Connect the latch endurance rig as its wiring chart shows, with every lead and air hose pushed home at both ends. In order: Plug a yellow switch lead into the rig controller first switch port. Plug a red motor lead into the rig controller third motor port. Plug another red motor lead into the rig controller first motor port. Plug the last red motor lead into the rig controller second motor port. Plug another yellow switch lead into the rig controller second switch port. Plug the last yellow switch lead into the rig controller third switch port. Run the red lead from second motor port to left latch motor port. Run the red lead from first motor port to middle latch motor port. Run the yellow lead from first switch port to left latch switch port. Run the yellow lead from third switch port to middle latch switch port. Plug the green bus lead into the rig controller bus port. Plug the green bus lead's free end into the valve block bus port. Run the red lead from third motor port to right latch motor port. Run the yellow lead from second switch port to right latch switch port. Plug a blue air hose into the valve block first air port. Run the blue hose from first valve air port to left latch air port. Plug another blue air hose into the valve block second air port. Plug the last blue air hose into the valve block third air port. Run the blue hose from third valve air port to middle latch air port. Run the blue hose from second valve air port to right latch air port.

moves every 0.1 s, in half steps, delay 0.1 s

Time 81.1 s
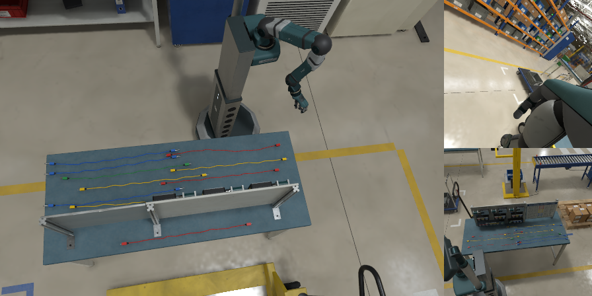C568 R674946498506600493569491428018t515524624i515570625m507544574e656808511

B550497449
B553497447
B555496444
B558496442
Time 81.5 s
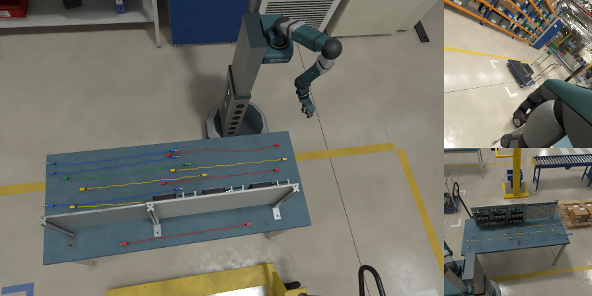C568 R684946490505600492557491418018t515524624i515570625m507544574e668808506

B561496442
B563496440
B565495436
B567495435
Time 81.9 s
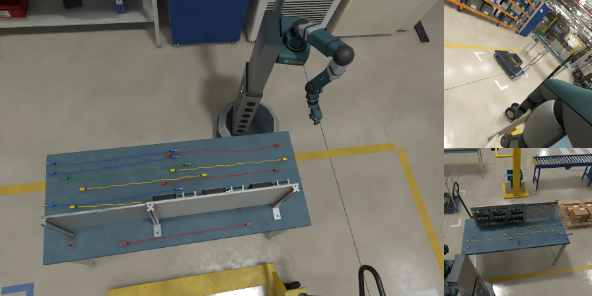C568 R695946479503600492541491409018t515524624i515570625m507544574e682808498

B569495434
B570495432
B572495429
B573495429
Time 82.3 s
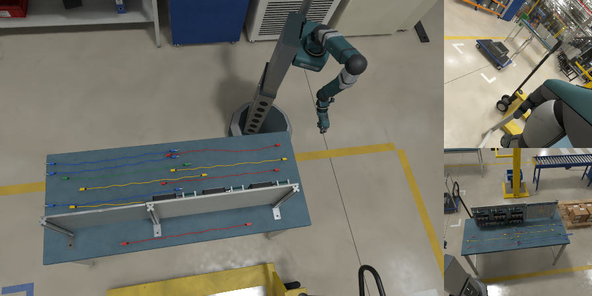C568 R705946464501600491521491403018t515524624i515570625m507544574e695808485

B575494427
B576494425
B577494425
B577494425
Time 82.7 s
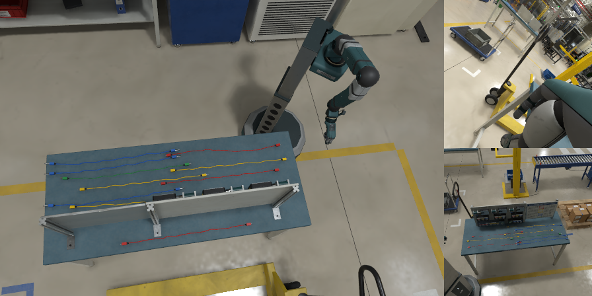C568 R712946446499600491499491400018t515524624i515570625m507544574e707808469

B578494424
B578494424
B578494423
B578493423
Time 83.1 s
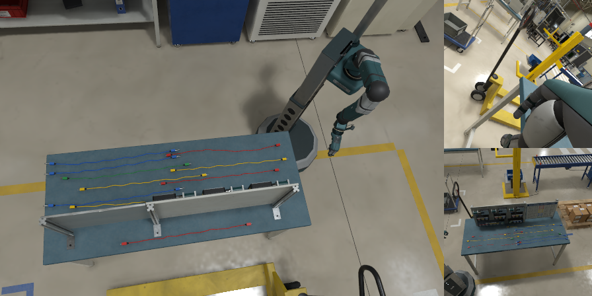C568 R715946427497600491476491403018t515524624i515570625m507544574e716808450

B578493423
B577494426
B577494428
B576494427
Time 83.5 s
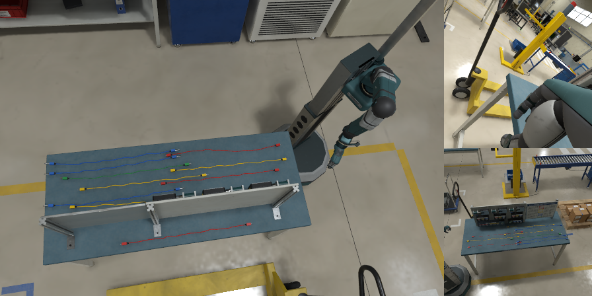C568 R713946407495600492454491411018t515524624i515570625m507544574e719808430

B575494428
B574495430
B573495432
B572495432
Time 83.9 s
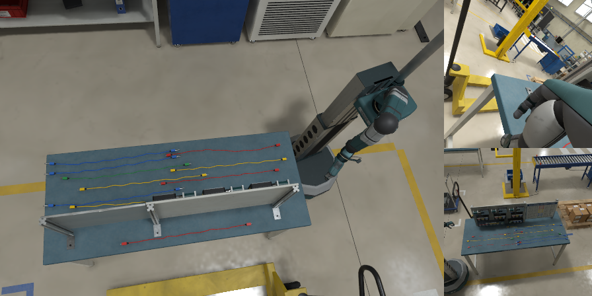C568 R707946388494600493436491424018t515524624i515570625m507544574e718808409

B569495434
B568496437
B566496439
B564496440
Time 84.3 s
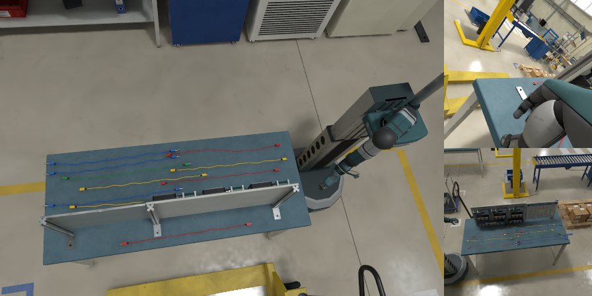C568 R698946373493600495421491439018t515524624i515570625m507544574e713808391

B562496441
B560497445
B557497447
B555498449
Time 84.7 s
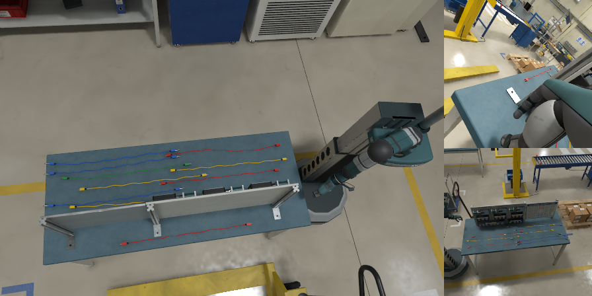C568 R687946361492600496412491454018t515524624i515570625m507544574e705808376

B552498451
B549498453
B546498455
B543499460
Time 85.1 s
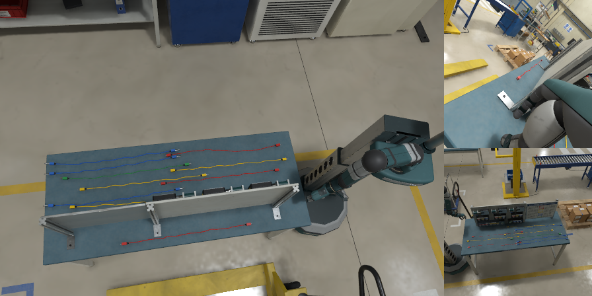C568 R677946353491600498406491468018t515524624i515570625m507544574e697808365

B541499463
R500500500 B538499464
B534499467
B530499471
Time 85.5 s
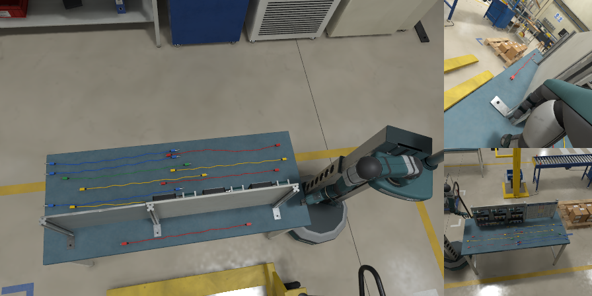C568 R668946347491600499403491479018t515524624i515570625m507544574e689808356

B527500475
B523500478
B520500480
B516500483
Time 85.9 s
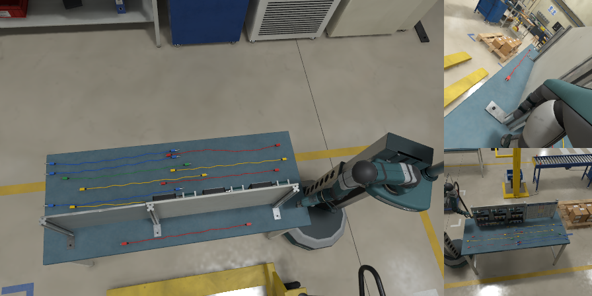C568 R662946344491600499401491487018t515524624i515570625m507544574e684808351

R500500500 B513500487
B509500490
B505500492
hold
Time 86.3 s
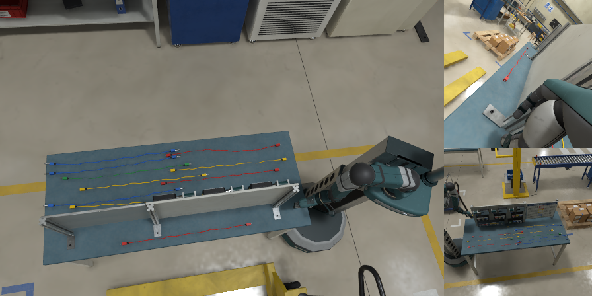C568 R660946343491600499401491490018t515524624i515570625m507544574e681808349

hold
hold
hold
hold
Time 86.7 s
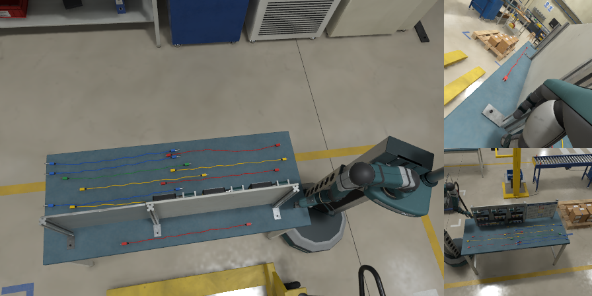C568 R660946343491600499401491490018t515524624i515570625m507544574e680808349

R521500481507484505500
R541502462517466509500
R550504451521458514500
R549504450521456514500i500499500
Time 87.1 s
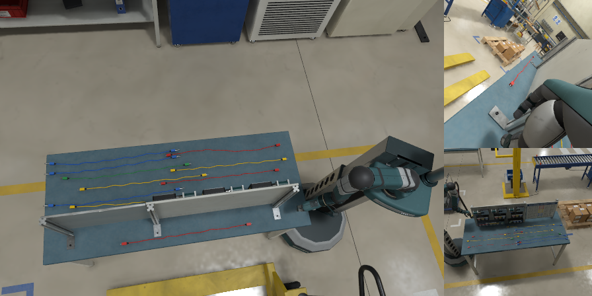C568 R665946339486599505404488474018t515524624i515570625m507544574e680810345

R542504451521456516500
R536506451521456516500
R525508450521456516500
R512512451522458518500i500499500
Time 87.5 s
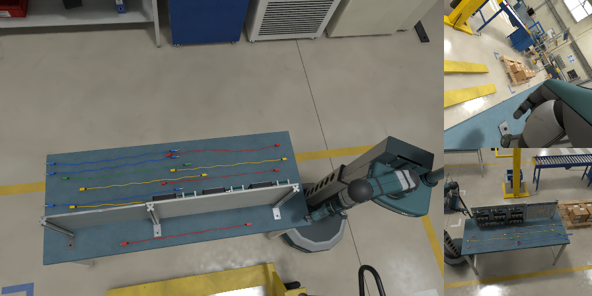C568 R672947329472595514419485443017t515524624i515570625m507544574e680816333

R491514451523460522500
R468516453523464525500
R437520461523472522500
R412522469520480519500
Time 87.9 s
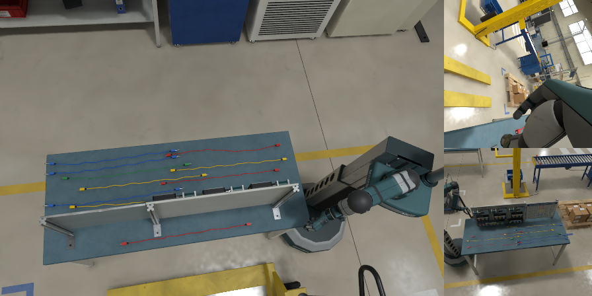C568 R667950320452586519441485421017t515524624i515569625m507544574e681822324

R399520479518488516500
R394518486515492513500
R394518489515494513500
R394518489515494513500
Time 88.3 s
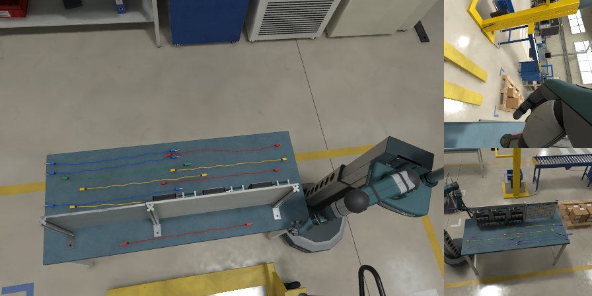C568 R645954316441576526450490414017t515524624i515569625m507544574e680826325

R394518489512494513500
R396518487514494512500
R394518489515494513500
R397518489515494513500
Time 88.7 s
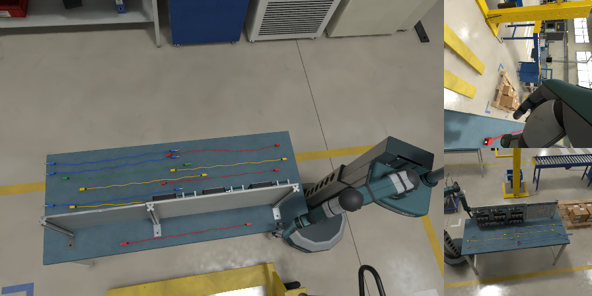C568 R622958314433567531454495411017t515524624i515569625m507544574e677832328

R410516491512494510500
R427514491511496509500
R456508494
hold
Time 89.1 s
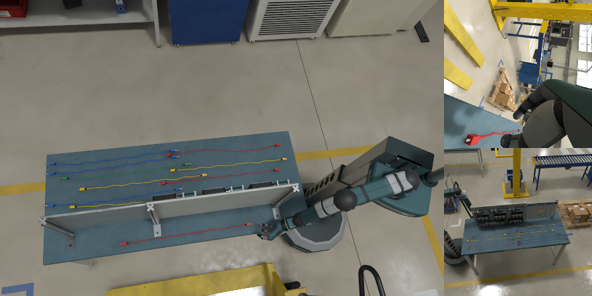C568 R604961313427559534458500409017t515524624i515569625m507544574e675841329

R501498499500500500500
hold
R500500500
hold
